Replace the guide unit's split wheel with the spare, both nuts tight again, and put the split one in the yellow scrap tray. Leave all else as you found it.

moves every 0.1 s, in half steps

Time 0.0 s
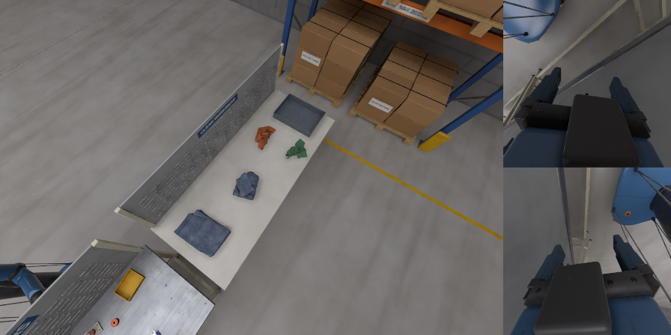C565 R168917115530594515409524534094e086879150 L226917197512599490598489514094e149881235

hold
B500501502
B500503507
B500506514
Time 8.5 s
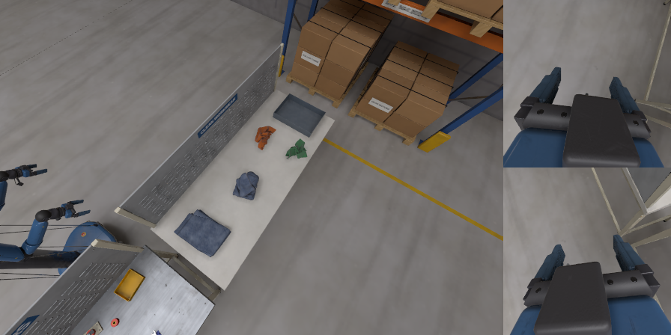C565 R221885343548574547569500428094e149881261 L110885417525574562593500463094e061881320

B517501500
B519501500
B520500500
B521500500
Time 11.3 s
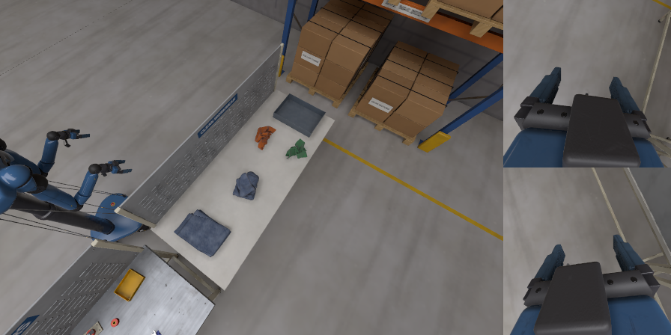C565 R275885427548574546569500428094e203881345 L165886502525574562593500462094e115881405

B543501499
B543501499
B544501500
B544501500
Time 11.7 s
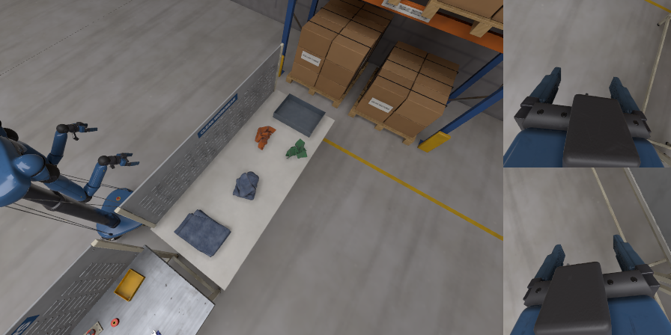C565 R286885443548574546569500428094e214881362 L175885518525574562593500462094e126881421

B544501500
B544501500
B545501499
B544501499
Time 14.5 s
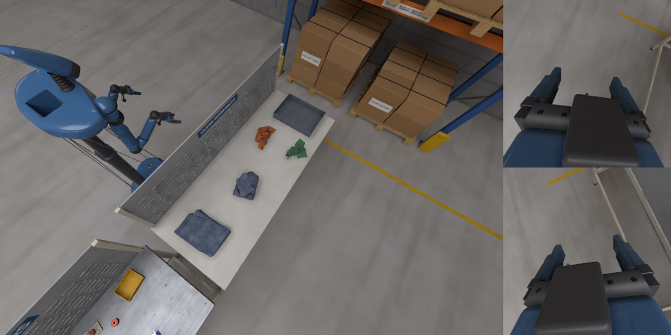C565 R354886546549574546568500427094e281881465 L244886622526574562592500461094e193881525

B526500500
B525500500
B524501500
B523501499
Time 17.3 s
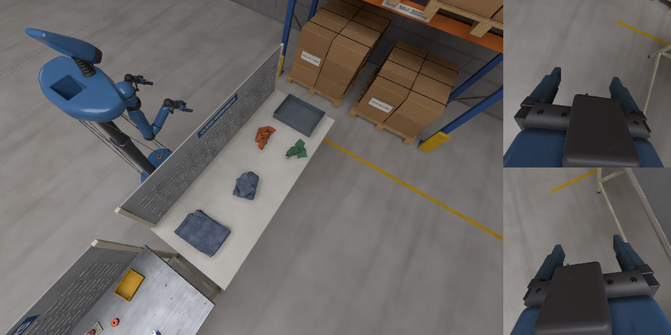C565 R375885578549574546568500427094e302881497 L265885654526574562592500461094e215881557

B514500501
B516500501
B518501500
B519501500
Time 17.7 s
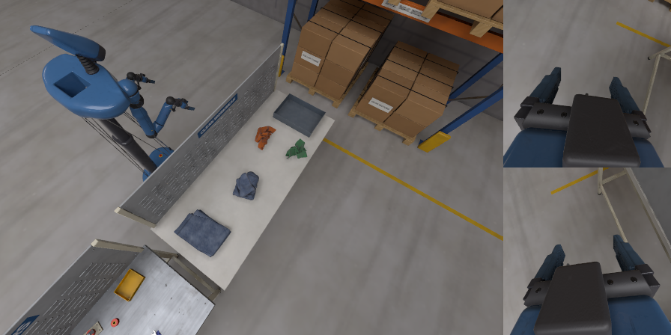C565 R379885584549574546568500427094e306881503 L269885660526574562592500461094e218881563

B520500500
B521500500
B523501501
B524501501
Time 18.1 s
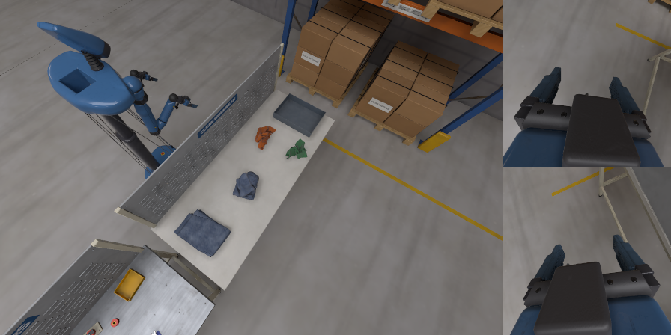C565 R384885592548574546569500427094e311881511 L274885668526574562592500462094e224881571

B525500500
B527500500
B528501501
B529501501
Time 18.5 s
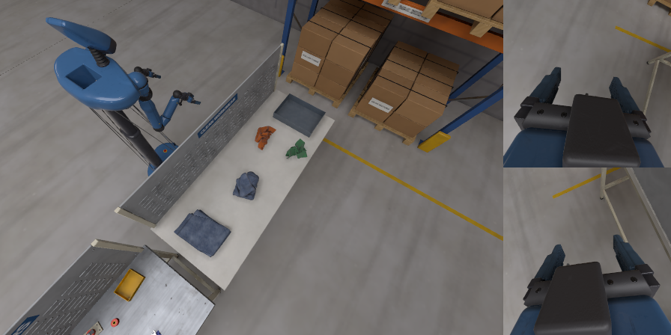C565 R390886602548574546569500427094e318881521 L280885678526574562592500462094e230881581

B530501500
B532501500
B533501501
B533501501
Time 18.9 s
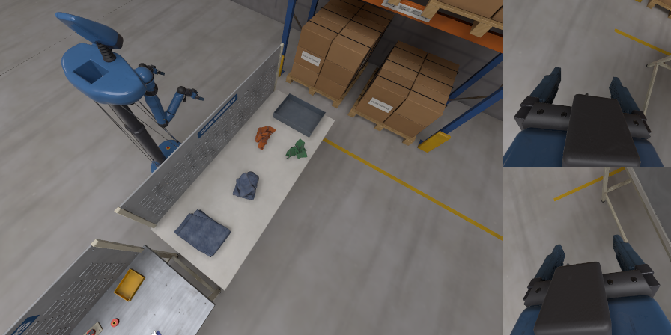C565 R398885614548574546569500427094e326881533 L287885689526574562592500462094e238881593

B534501501
B535501500
B537501500
B537501501
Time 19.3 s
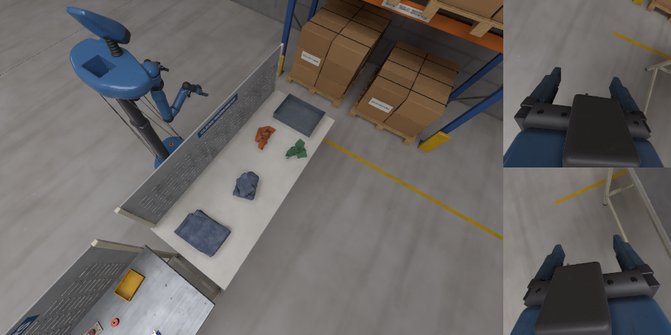C565 R406885627548574546569500427094e334881546 L296885703525574562592500462094e246881606

B538501501
B539501501
B540501501
B540501501
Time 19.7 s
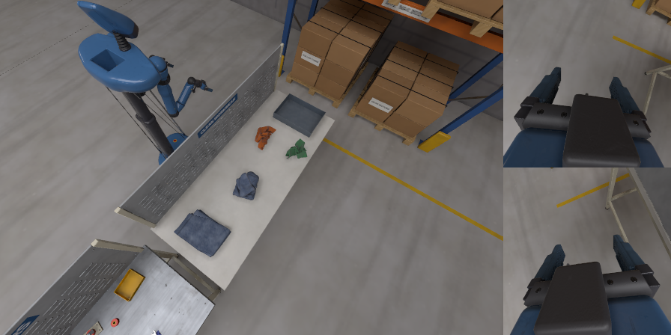C565 R415886643548574546569500428094e344881561 L305886718525574562593500462094e256881621

B541501500
B541501500
B541501501
B542501501
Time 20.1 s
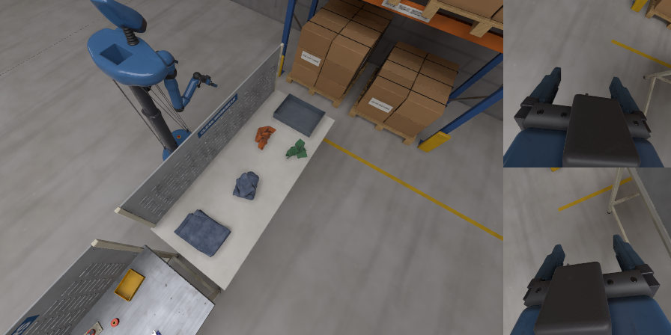C565 R425886658548574546569500428094e354881577 L314886733525574562593500462094e265881636

B543501501
B543501501
B543501501
B544501501
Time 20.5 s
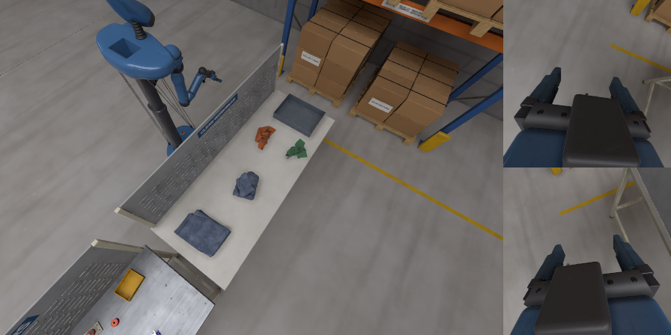C565 R436886675548574547569500428094e364881593 L325886749525574562593500463094e276881652

B544501501
B544501500
B544501500
B544501501
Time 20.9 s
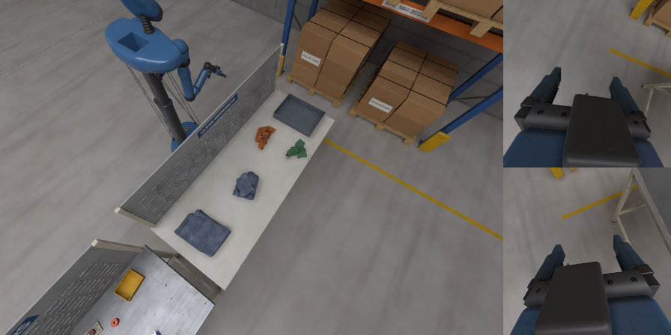C565 R446886692548574547570500428094e375881610 L335886766525574562593500463094e286881669

B544501501
B544501501
B544501501
B543501501
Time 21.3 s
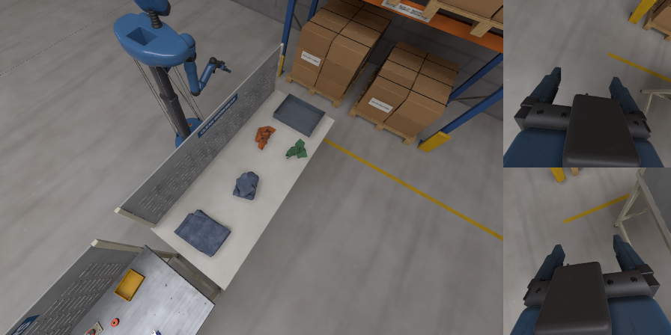C565 R457886709548574547570500428094e386881627 L345886783525574562593500463094e297881686

B543502501
B543502501
B542501500
B542501500
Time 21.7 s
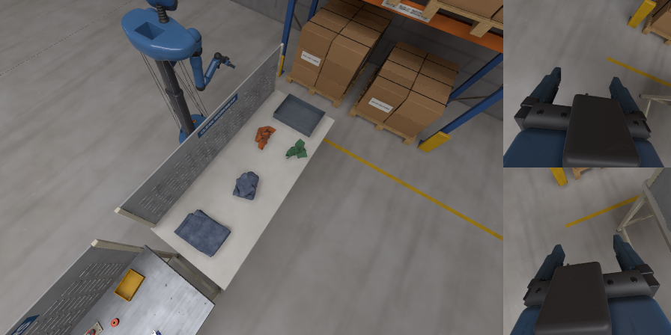C565 R466886726548574547570500429094e396881643 L355886799525574562593500463094e307881702

B542501501
B541501501
B540501501
B540501501
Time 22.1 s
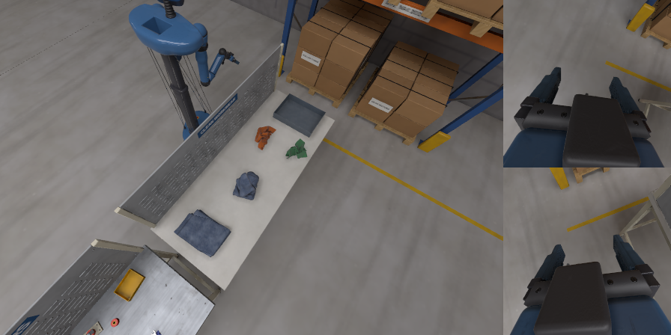C565 R476886742547574547570500429094e406881659 L365886815524574562593500464094e317881717

B540501501
B539501500
B538501500
B537501501
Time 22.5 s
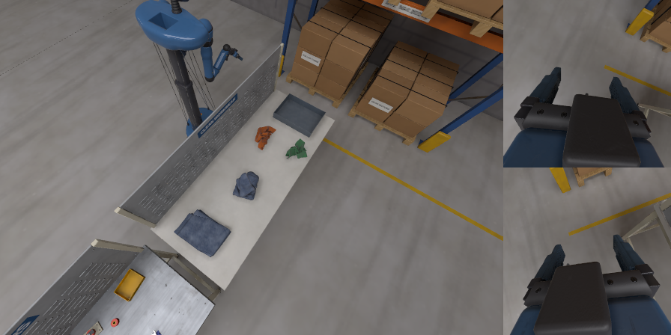C565 R485886757547574547570500429094e415881674 L374886830524574562593500464094e326881732

B536501501
B535501500
B534501500
B533501501
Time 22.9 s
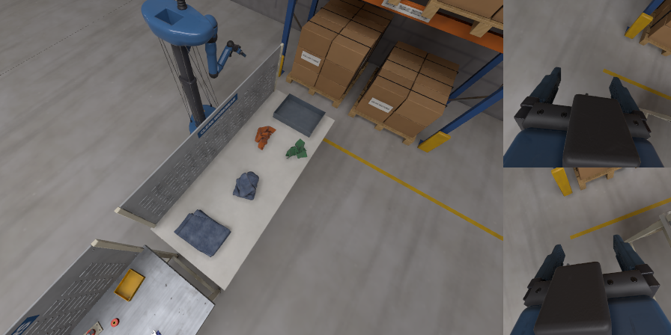C565 R494886771547574547570500429094e423881688 L382886844524574562593500464094e334881746

B532500501
B531500501
B530501501
B529501500
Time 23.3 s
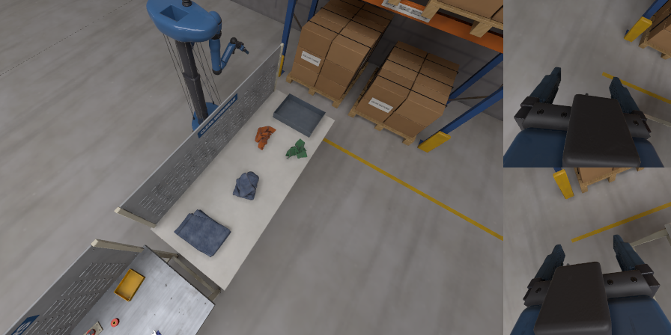C565 R501886783547574547571500429094e431881700 L389886855524574563593500464094e341881758

B528501500
B526501501
B525501501
B524500500
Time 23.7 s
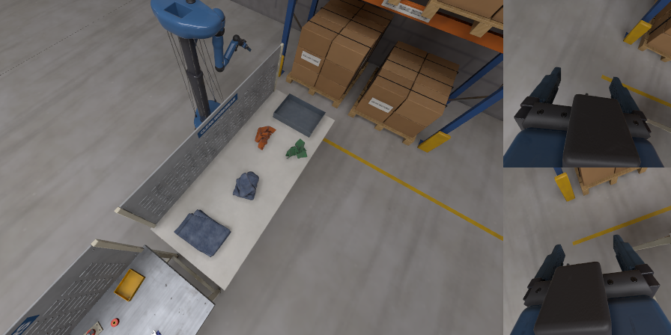C565 R507886793547574547571500429094e437881710 L395886866524574563593500464094e347881768

B522500500
B521500500
B520501500
B519501501
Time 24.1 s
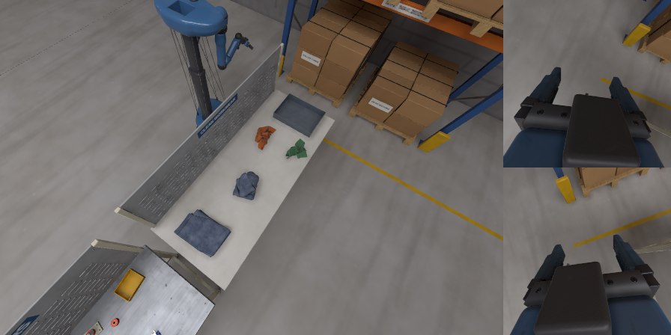C565 R512886801547574547571500429094e442881718 L400886874524574563593500464094e353881776

B517501501
B515500500
B514500500
B513500500
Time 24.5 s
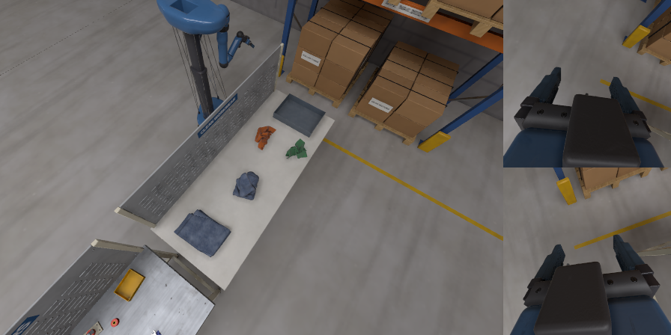C565 R516886808547574547571500429094e446881724 L403886880524574563593500464094e356881782

B511500500
B509500500
B508501500
B507501500
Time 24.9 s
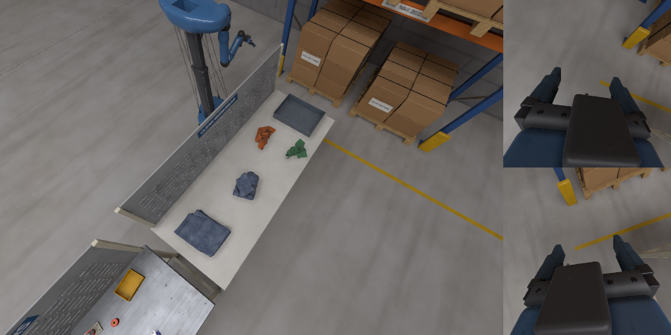C565 R518886811547574547571500429094e448881728 L406886884524574563593500464094e358881786

B505500500
B503500501
hold
B501500499
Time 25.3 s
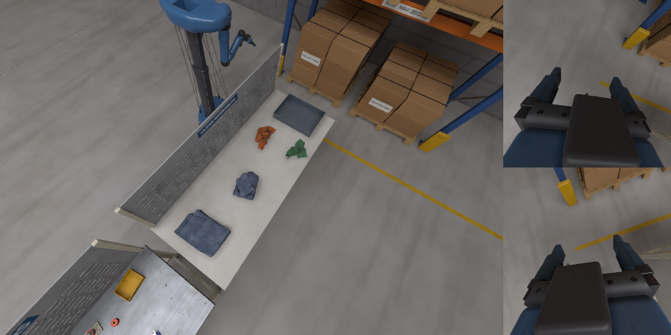C565 R519886813547574547571500429094e449881730 L406886885524574563594500465094e359881787

B502500498
B503501497
B505503495
B508504492
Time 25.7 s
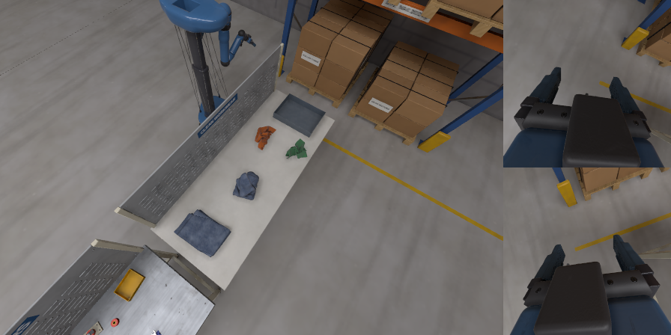C565 R519885813547574547570500429094e449881731 L408885886524574563593500464094e360881789

B510505490
B511505489
B513506487
B515507485
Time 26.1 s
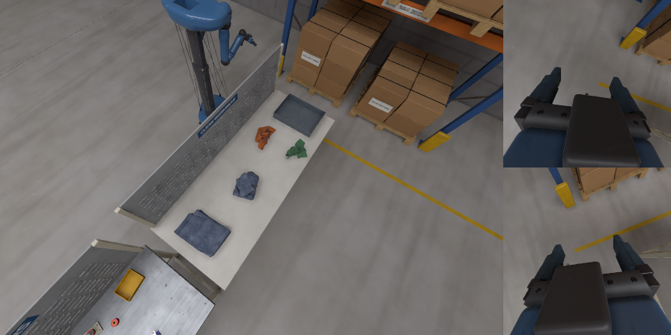C565 R522886814549574545568500426094e449881734 L413886891527574562592500460094e362881796

B517508484
B518509482
B520510480
B522511478
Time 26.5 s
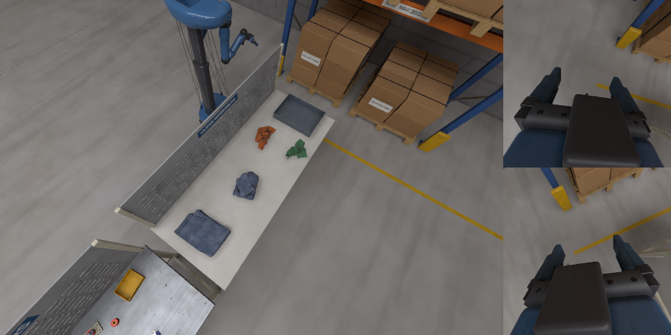C565 R527886816552574543563500423094e449881740 L422885899530574560589500455094e366881807

B524511476
B525511475
B527512473
B529513472
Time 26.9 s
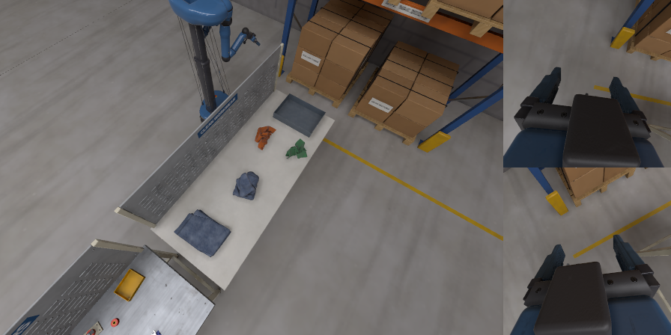C565 R534885818555574538557500418094e450881749 L436885909535574557586500448094e372881821

B530514470
B531515469
B533515468
B534516466
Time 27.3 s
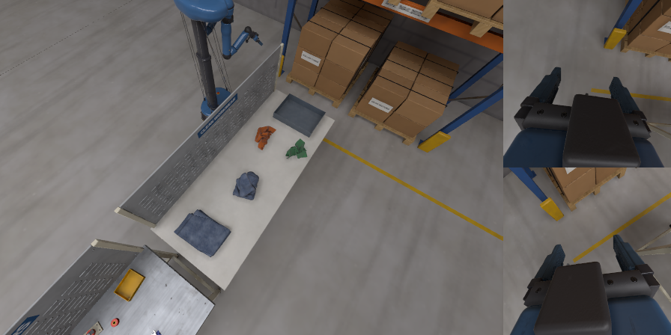C565 R542885820558574533549500413094e453881759 L454885920540574554580500440094e382881839

B535516465
B537517464
B538517463
B538517462
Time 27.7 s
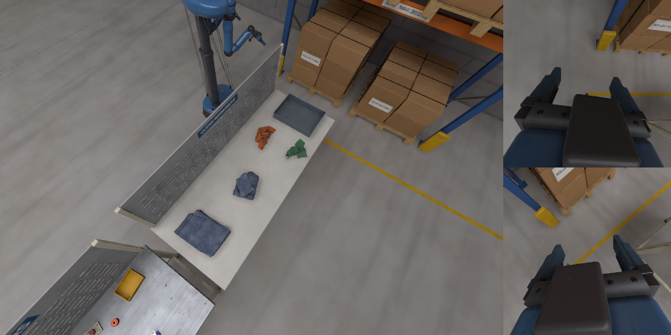C565 R552885821562574526539500408094e456881771 L476885931546574549573500432094e395881858

B539517461
B541518460
B542519459
B542519459
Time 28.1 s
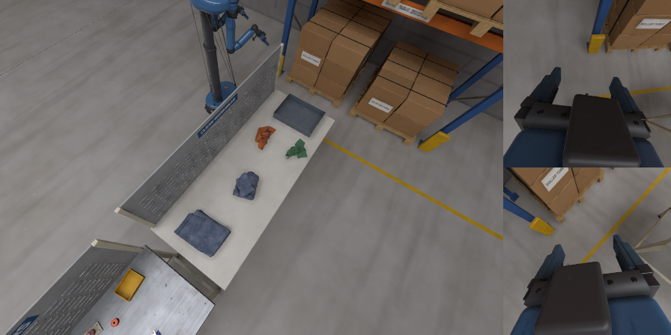C565 R564885821564574518527500404094e462881783 L501885939552574543564500423094e412881877

B542519458
B543519457
B543519457
B544520457
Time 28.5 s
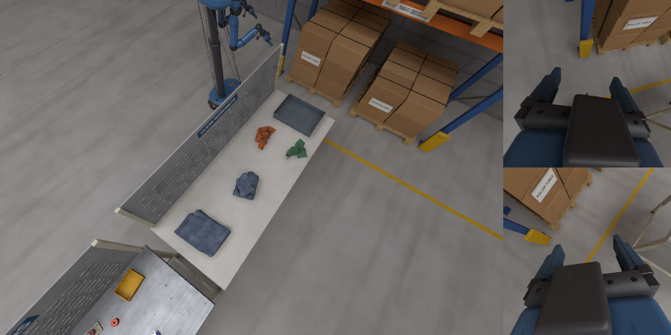C565 R575885819566574509514500401094e470881795 L529886944557574536553500415094e433881894

B544520457
B544520456
B544520456
B545520456
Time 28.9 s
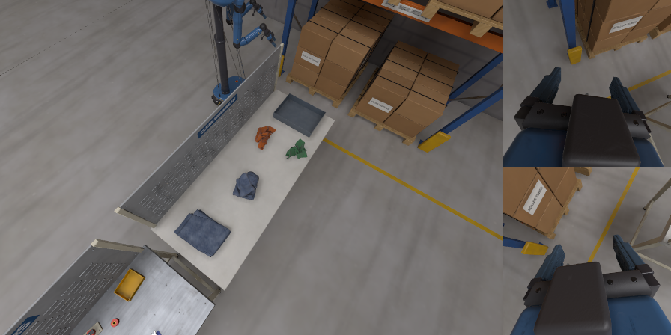C565 R587886816567574500500500400094e479881806 L559886946561574528541500409094e456881910

B545519456
B544519456
B543520457
B544520457
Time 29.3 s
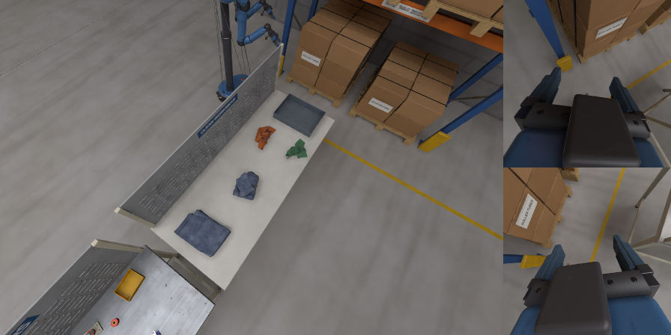C565 R599886810566574491487500401094e490881816 L588886944564574519528500404094e482881922

B543519458
B543519458
B542519458
B541519459
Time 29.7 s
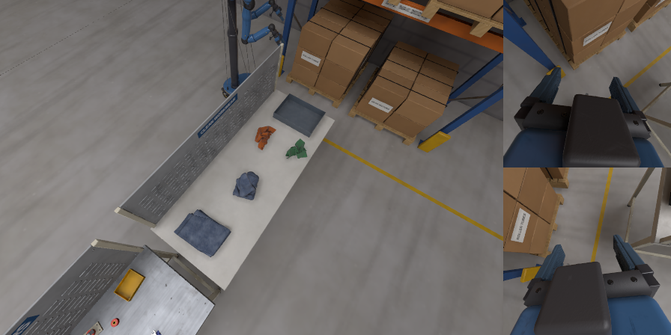C565 R609885804564574483474500404094e502881824 L616886938566574510515500401094e508881930

B540518460
B540518461
B539518462
B538517463
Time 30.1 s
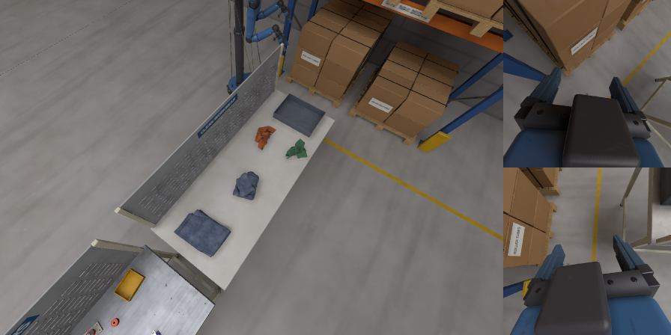C565 R617886797562574475462500408094e514881830 L641886929567574502503500400094e532881935

B536516464
B535516465
B535516466
B534515467
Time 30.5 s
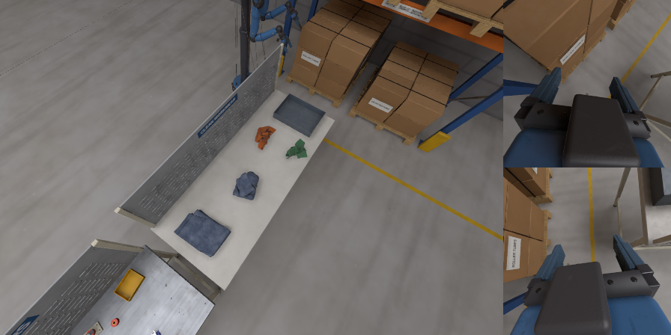C565 R624886790559574468452500412094e525881834 L662886918567574495492500400094e555881936

B532515468
B530514470
B528513472
B527513473
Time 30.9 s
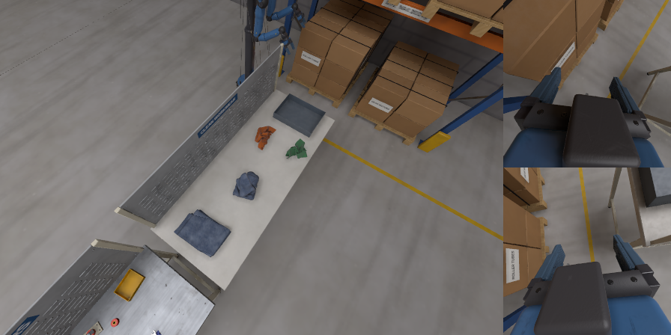C565 R630886783555574463444500417094e535881836 L680886907566574488483500402094e574881935

B526512474
B524511476
B522511478
B521510479
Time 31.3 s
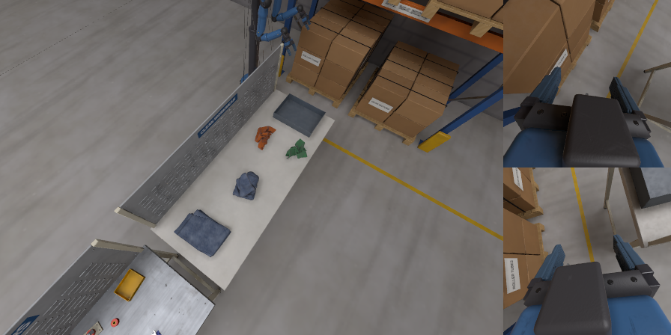C565 R633886778552574459438500422094e543881838 L693886897565574483475500403094e590881933

B519509481
B517508483
B515507485
B514506486
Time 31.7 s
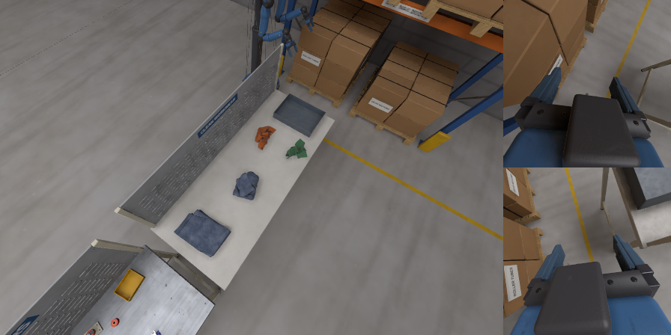C565 R636886773550574456434500425094e548881838 L701886890564574480470500405094e601881931

B512506488
B510505490
B508504492
B506503494
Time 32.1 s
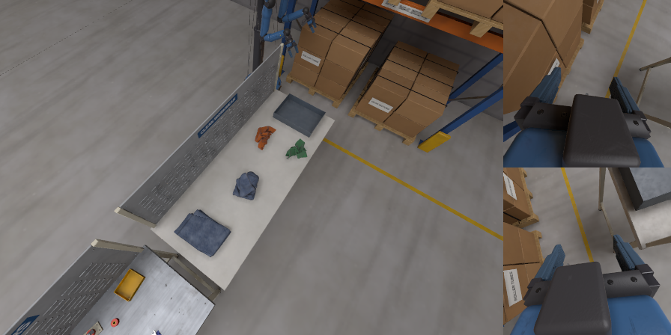C565 R637886771549574454431500427094e552881838 L707886885563574478467500406094e607881929

B504502496
hold
hold
hold
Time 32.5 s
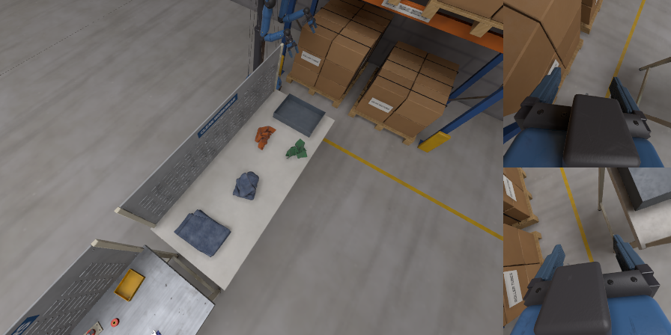C565 R637886770548574454431500428094e553881838 L708886884563574477466500406094e609881929

hold
B501500500
B503500500
B504500500
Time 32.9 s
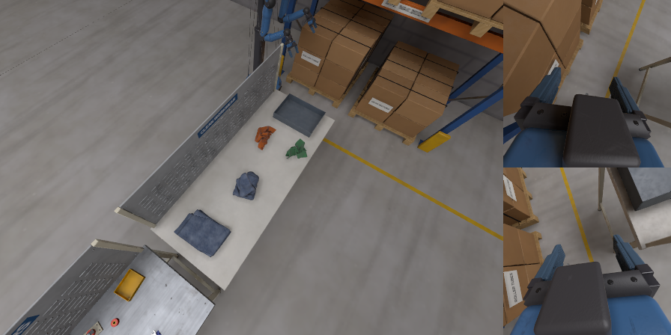C565 R637885770548574454431500428094e553881838 L708885884563574477466500406094e609881929

B505500500
B507500500
B508500500
B509500499
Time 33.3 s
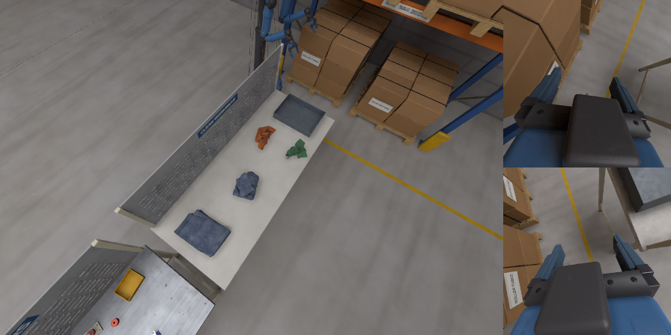C565 R640886768548574454431500428094e556881837 L710885882563574477466500406094e611881927

B510500499
B512499500
B513499500
B514500500
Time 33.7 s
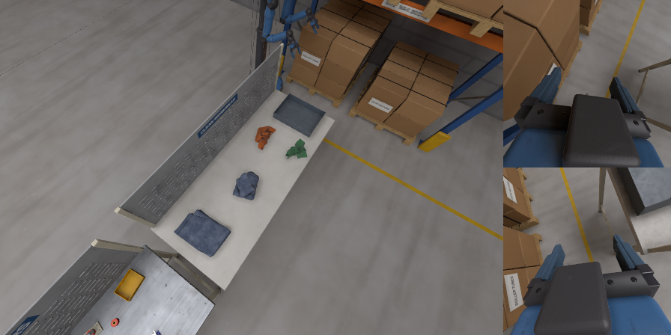C565 R644885765548574454431500428094e560881834 L714885879563574477466500406094e616881924

B515500499
B516499499
B518499500
B519500500
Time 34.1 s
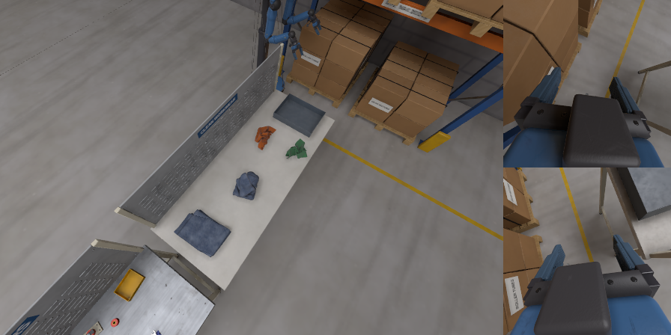C565 R650885761548574454430500428094e566881830 L720885875563574477466500406094e622881920

B520500499
B521499499
B522499499
B523499499
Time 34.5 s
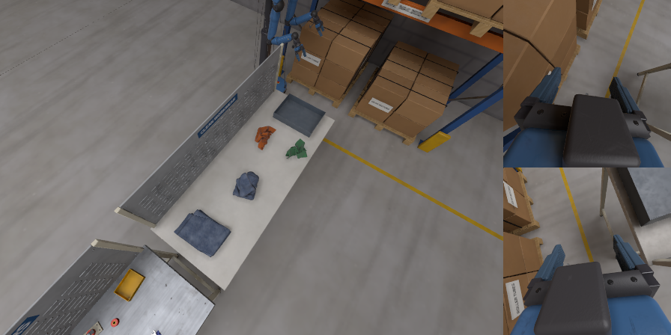C565 R658886756548574454430500428094e573881825 L728886869563574477466500406094e630881915

B525500500
B526500500
B526499499
B527499499
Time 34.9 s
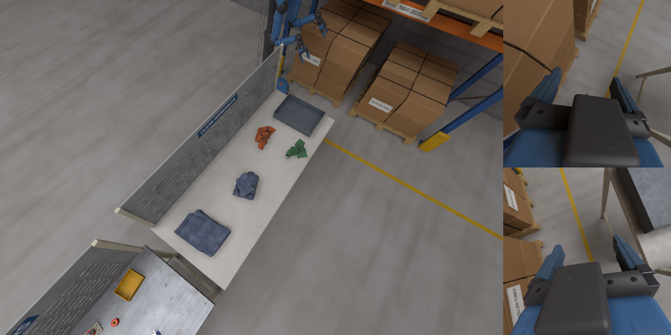C565 R667886750548574453430500428094e583881818 L738886863563574477465500406094e639881908

B529499499
B530499499
B531499499
B532499499
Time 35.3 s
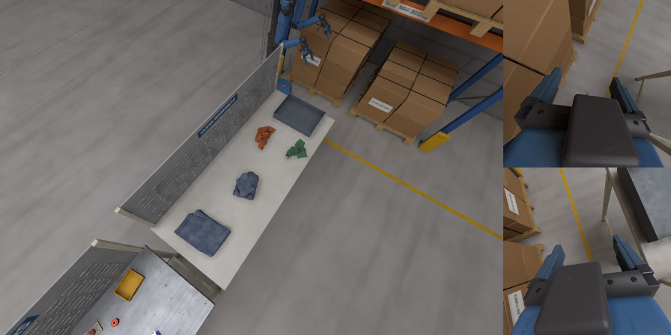C565 R677886742548574453430500429094e594881811 L749885855563574477465500406094e651881901

B532499499
B533499499
B534499499
B535499499
